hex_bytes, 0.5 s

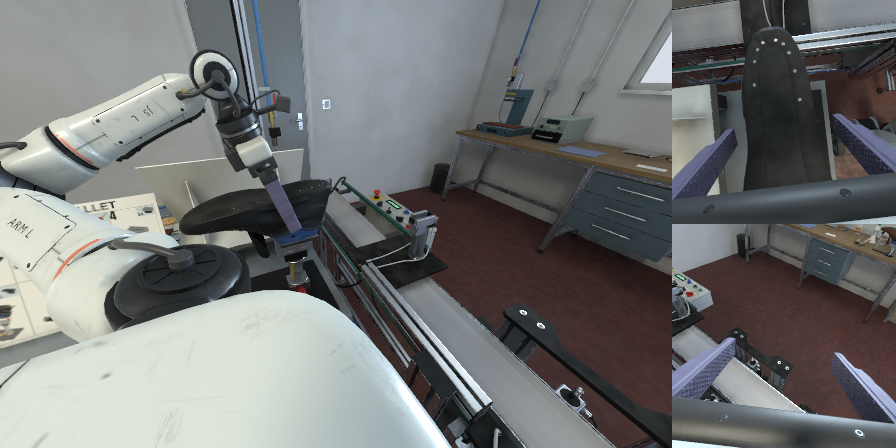R 437 53 -97, 47 57 68, 82 -1 -57, 128. L -115 245 435, 26 96 14, 45 1 -89, 128. Base. Head 65 33. Camera 532, 0 54 84, 100 0 0

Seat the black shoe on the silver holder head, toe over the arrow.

80080080080080080000C8C07F64557EB7F67F7006800800800800800
